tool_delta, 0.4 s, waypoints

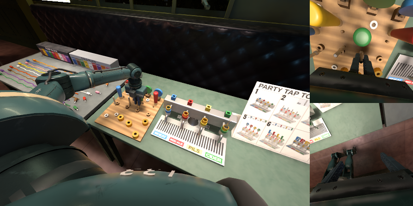R 460 203 -36, 0 100 0, 85 0 -52, 110. L -101 516 519, 0 100 0, 90 0 -43, 13. Base. Head 32 45. Camera 587, 0 71 71, 100 0 0

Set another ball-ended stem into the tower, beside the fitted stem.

L500500496500500500487 E500500
